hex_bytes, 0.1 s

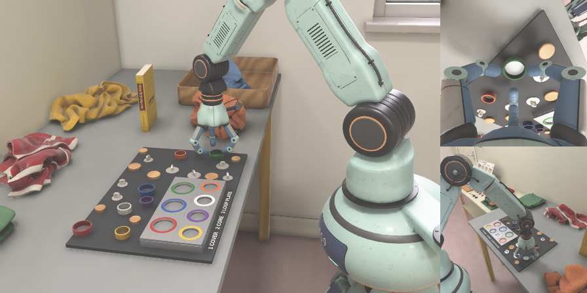R -34 599 1211, 0 100 0, 10 0 -100, 48, tips 0 -32 133, 28 16 133, -27 16 132. Base. Camera 633, -1 44 90, 100 3 0

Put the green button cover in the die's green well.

8157FD801800800800A97800800800800800800800800800800800800
